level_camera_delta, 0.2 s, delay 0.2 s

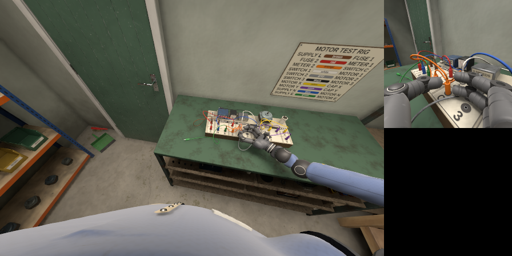R 322 671 509, -64 11 76, 77 13 63, 20, tips 0 -22 159, 15 21 160, -15 19 160. Base. Camera 754, 0 79 62, 100 1 0

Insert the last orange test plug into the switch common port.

R502500498500500500502t500501499i500501500m500505501 B500500500
